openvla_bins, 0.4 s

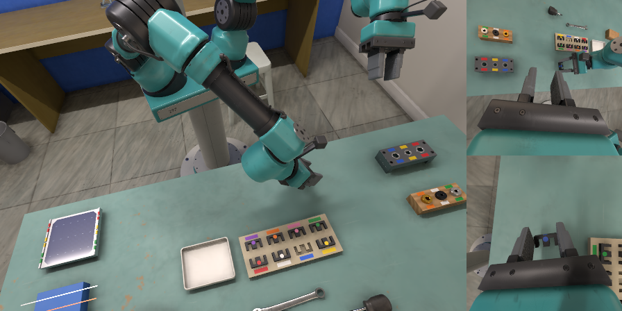R 210 48 685, 75 19 64, 39 65 -65, 41. L 338 -184 560, -1 99 12, -99 0 -10, 28. Camera 663, -9 -59 -80

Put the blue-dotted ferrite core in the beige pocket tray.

122 146 112 135 172 166 85 128 128 128 128 128 128 76
